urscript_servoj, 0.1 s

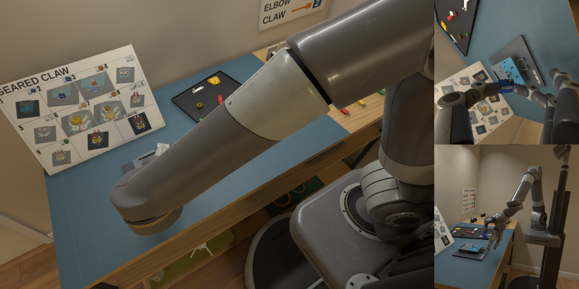R joints -51 17 20 113 -73 68 -61, 402 410 936, 61 -11 -78, -63 53 -57, 24, tips 0 -26 158, 30 94 176, 0 22 161, -30 98 175. Torso joints 627. Base. Camera 53 415 1474, 53 -27 -80, -50 -87 -4
servoj([-0.8988, 0.2965, 0.3409, 1.9792, -1.2700, 1.1800, -1.0566])
rq_move(214)
set_thumb([0.000, -0.026, 0.158])
set_index([0.030, 0.094, 0.176])
set_middle([0.000, 0.022, 0.161])
set_ring([-0.030, 0.098, 0.175])
set_torso([0.627])
set_base([0.000, 0.000, 0.0000])

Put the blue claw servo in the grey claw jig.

servoj([-0.9436, 0.3166, 0.3338, 2.0159, -1.4255, 1.2301, -1.3757])
rq_move(238)
set_thumb([0.000, -0.017, 0.154])
set_middle([0.000, 0.007, 0.153])
set_ring([-0.030, 0.099, 0.175])
set_base([0.000, 0.000, -0.0001])
